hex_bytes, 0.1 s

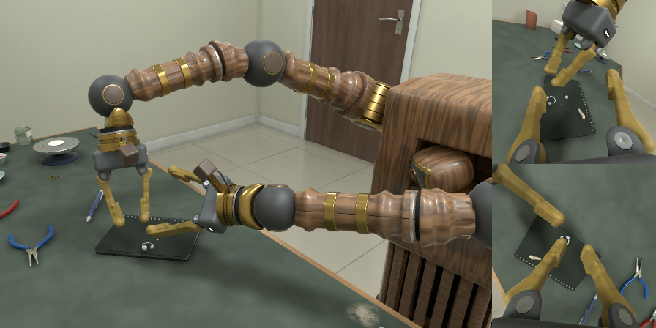R -202 366 603, 13 96 -27, -97 6 -23, 26. L -140 343 614, -90 17 40, 22 -61 76, 100. Camera 445, 0 40 91, 100 0 0

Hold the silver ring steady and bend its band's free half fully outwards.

7FE808822800800800BDF7DF7F27FF800800800000
